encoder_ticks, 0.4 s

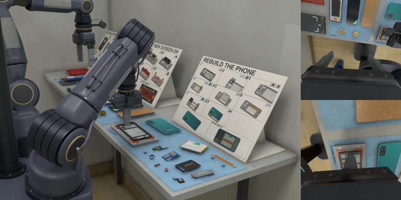R joints -28 59 24 81 -39 64 -19, 426 126 30, 0 1 -100, 100 -6 0, 0. L joints -5 -3 -12 96 -21 85 -5, 355 346 241, 0 0 -100, 0 -100 0, 110. Torso joints 508. Base. Camera -146 -949 515, 51 80 -31, 85 -53 0
1735,2716,2322,2972,1600,2776,1832,0,1991,2018,1917,3140,1814,3011,1993,110,508,0,0,2048

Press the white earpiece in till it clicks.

1730,2693,2320,2976,1610,2792,1846,40,1990,2017,1918,3140,1814,3012,1993,110,508,0,0,2048
